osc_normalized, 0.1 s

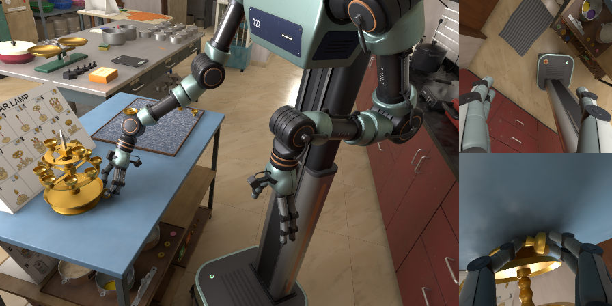R 533 -230 803, 50 32 -80, -29 94 19, 43, tips 0 -30 146, 12 30 147, -12 30 147. L 204 237 1016, 0 0 -100, -1 -100 0, 126, tips 0 75 145, 12 -74 147, -12 -74 147. Base. Camera 571 646 1526, -41 -73 -55, -90 43 10

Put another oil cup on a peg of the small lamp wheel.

[-0.002, -0.003, -0.005, 0.000, 0.000, 0.000, 0.31, 0.000, -0.009, 0.004, 0.000, 0.000, 0.000, 0.000, 0.000, 0.000, 0.000, 0.000, 0.000, 0.000, 0.000, 0.000, -1.00, 0.000, 0.000, 0.000, 0.000, 0.000, 0.000, 0.000, 0.000, 0.000, 0.000, 0.000, 0.000]
